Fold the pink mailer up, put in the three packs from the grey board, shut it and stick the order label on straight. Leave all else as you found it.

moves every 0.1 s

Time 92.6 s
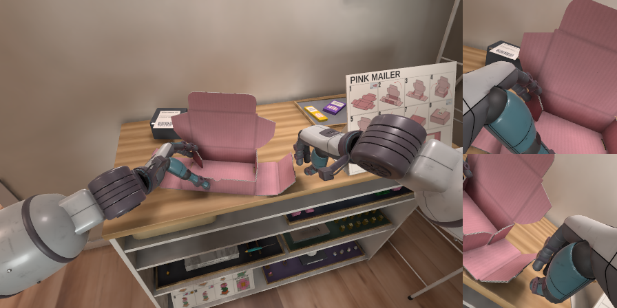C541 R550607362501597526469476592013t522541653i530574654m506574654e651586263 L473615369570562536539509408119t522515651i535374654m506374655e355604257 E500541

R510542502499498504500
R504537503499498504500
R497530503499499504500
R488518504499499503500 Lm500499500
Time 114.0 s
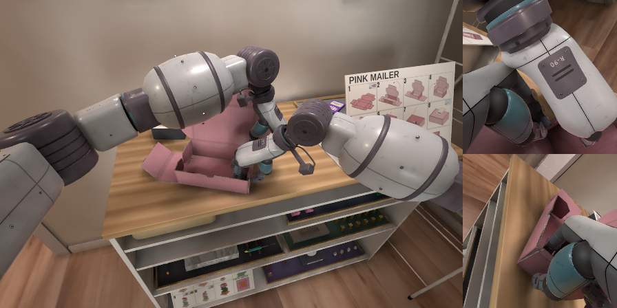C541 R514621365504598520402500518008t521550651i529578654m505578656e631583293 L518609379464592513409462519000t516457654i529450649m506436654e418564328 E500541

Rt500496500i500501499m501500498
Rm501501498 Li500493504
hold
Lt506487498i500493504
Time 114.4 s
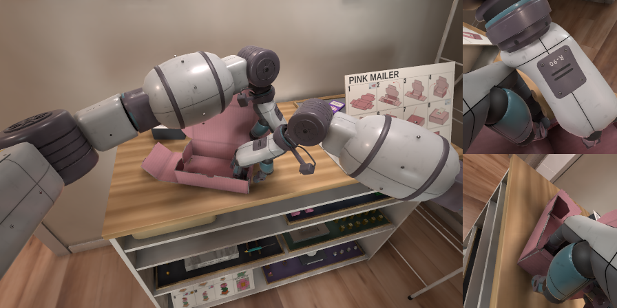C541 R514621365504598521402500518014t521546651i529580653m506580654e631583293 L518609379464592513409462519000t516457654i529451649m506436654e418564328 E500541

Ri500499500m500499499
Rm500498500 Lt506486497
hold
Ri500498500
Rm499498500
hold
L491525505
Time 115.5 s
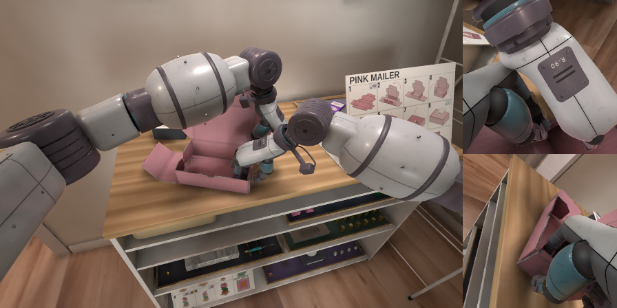C541 R514621365504598521402500518012t521546651i529579654m505579654e632583293 L519610379463592513410461519000t515460655i529454648m506436654e420564328 E500541

R498503504 L493530505
L493531505
hold
Ri501500500
Ri500501500m500499500
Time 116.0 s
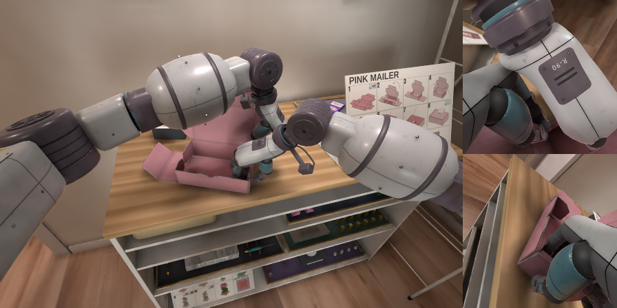C541 R513621365504598521402500518013t521546651i529579654m506578654e631583294 L519610380463592514410461518000t515462655i529455647m506436654e420564329 E500541

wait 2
Ri500499500
R500504506i500498500
R500505507m499500500
R500505508i500498500
R500505507
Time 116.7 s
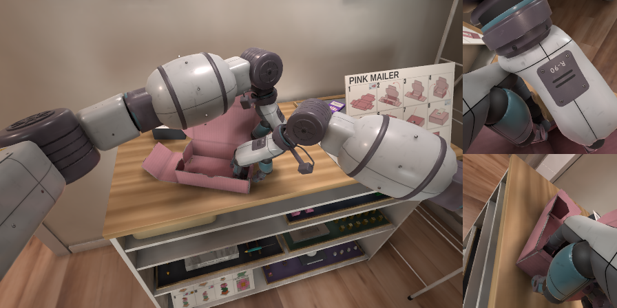C541 R514621366504598521402500518012t521546651i529578654m505578654e631583294 L519610380463592514410461518000t515462655i529455647m506436654e420564329 E500541

R500504506i500498500
Rm501500500
hold
hold
R498504504499501500500t500495502i501501500m500498500
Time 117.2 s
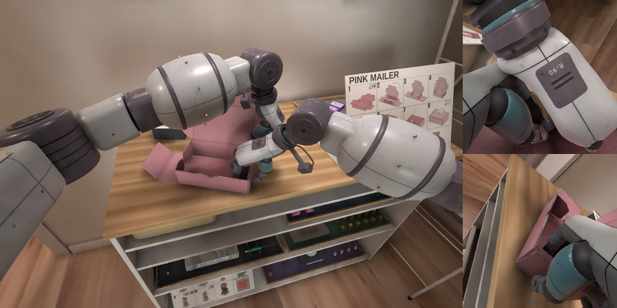C541 R514621366504598521402500518012t521546651i529578654m506578654e631583294 L519610380463592514410461518000t515461655i529455647m506436654e420564329 E500541

R496504504t500497502i501502500m500496500
R496504504t500498502
Rt500501501m500501500
Rt500503500i500501500
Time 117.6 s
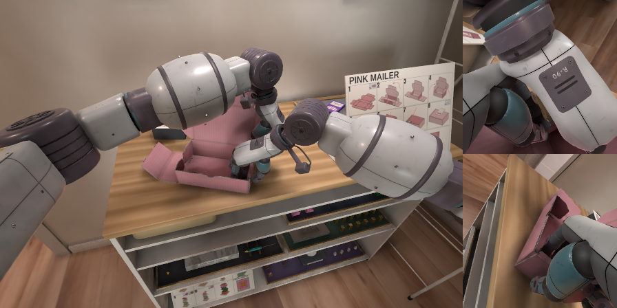C541 R512621366504598520402500519014t521543653i530579654m506576654e630583295 L519610380463592514410461518000t515461655i529455647m506436654e420564329 E500541

Rt500504500i500501500
Rt500504500
Rt501502499i500499500m500498500
Rt501508497i500494499m500496499
Rt502514495i500490498m500494498 L492525505499500498500
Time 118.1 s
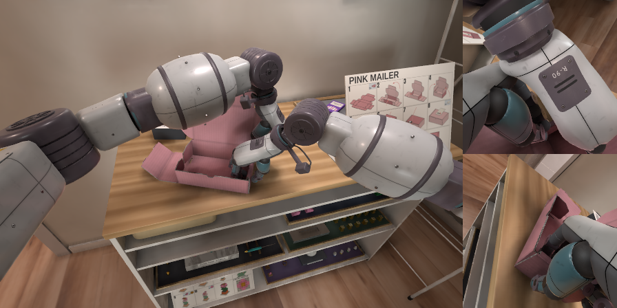C541 R513621366504598520402500519012t521545653i530578654m506577654e630583295 L519610380463592514410461518000t515462655i529455647m506436654e420564329 E500541

Rt502515495 L492518504499499498500
Rt502515495i500494498m500496498 L492510503499498498500
Rm500497499 L492502503
L493493501499497497500t506490498i501486506m500495501
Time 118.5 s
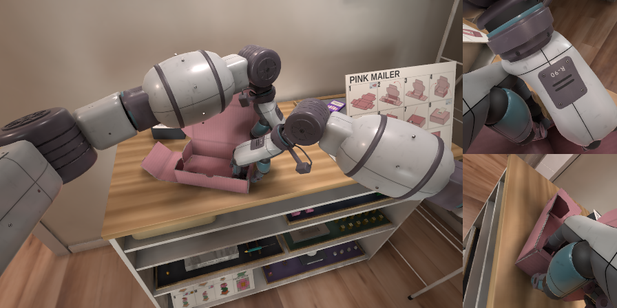C541 R513621366504598520402500519005t522549652i530574653m506574653e630583294 L518609379463592513410461517000t515458654i529451650m506436654e418563327 E500541

Rt500512496 L496483499500493495500t505514502i501467509m500483503
Ri499494498m500496499 L493476497501488493500t503537502i502449505m500461503e478495495
L481477498501485491500t503545500i500450501m500458501e467497491
L469483499501484491500t502534498i500463497e456502485
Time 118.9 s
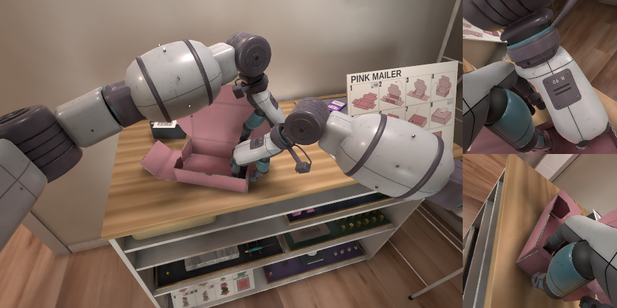C541 R512621365504598520402500519004t522550652i530575653m505575653e630583293 L515602377467594509406467506047t520477656i531409659m505409657e410562325 E500541

L463486501500483490500t501518497i499482496m500482497e454505482
L463488501500483490500m500490498
L464487501500482491500
L466487500500483491500t500501500i500499500
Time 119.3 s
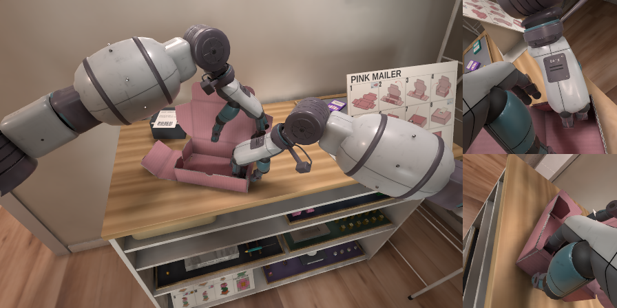C541 R513621365504598520402500519004t522550652i529575653m505574653e630583293 L500595377480598503404481480099t521502653i530383655m505382655e393563317 E500541

L467489500500483491500
L468492500500483491500
L470492500501483491500e464503475
L473495499501483491500
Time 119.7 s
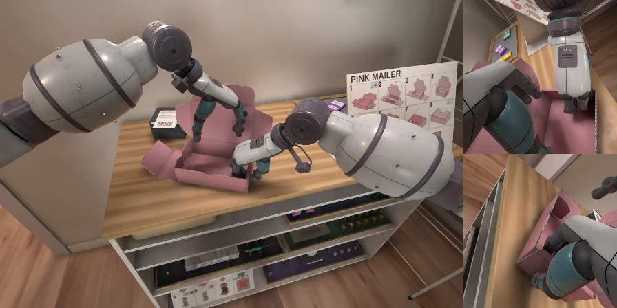C541 R512621366504598520402500519004t521550652i529575653m505574653e630583293 L488591377492600500410493458100t521502653i530382655m505382654e378566308 E500541

L476496499501483491500
L478500498500483491500t500504500i500496500m500496500
L479500498501483490500t500507500i500493500m500493500
L481502498501483490500t500510499i500491499m500490500
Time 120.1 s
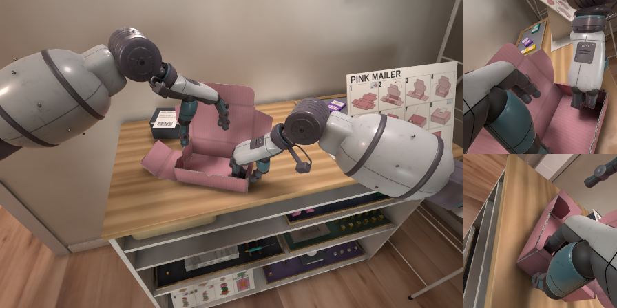C541 R512621366504598520402500519004t521550652i529575653m505574653e630583293 L480590376505600501422505437108t521506653i530378655m505378655e366568298 E500541

L482503498501483491500i500493499m500492500
L484505498501483491500
L486506498501483491500
L487507497501483490500e482507476
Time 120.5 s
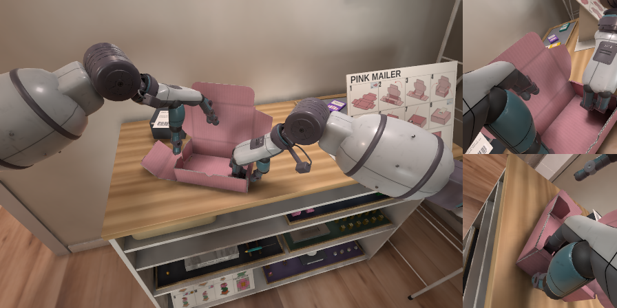C541 R512621366504598520402500519004t521550652i529575653m505574653e630583293 L474591375517598505441515421119t521513652i530371654m505370655e358572288 E500541

L488508497501483490500
L489509497501483490500
L490509497501484491500
L490509497502483491500
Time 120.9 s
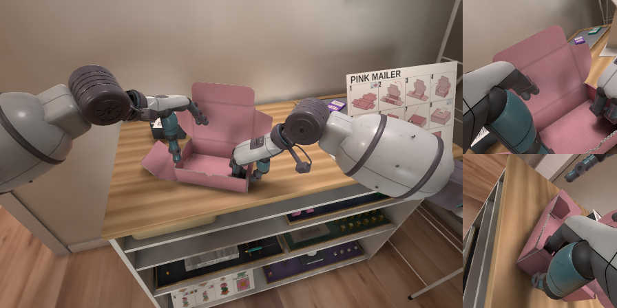C541 R512621366504598520402500519004t521550652i529575653m505574653e630583293 L470593375528595511460522411119t521513652i530371654m505370655e353575279 E500541

Rt499511496i500493498m501495498 L490510496502483491500
L490511496501483490500
L490511496501483490500
L490515497502483490500
